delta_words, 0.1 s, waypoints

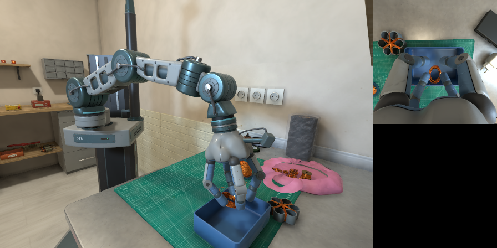R 123 266 378, 19 96 -20, -98 19 -1, 41, tips 0 -29 157, 28 0 158, 0 31 158, -31 0 158. Camera 356, 0 23 97, 100 -2 0

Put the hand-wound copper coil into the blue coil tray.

R right 4 down 38 near 2 tipaway 0 close 15t500500500i500500500m500476490r525500489
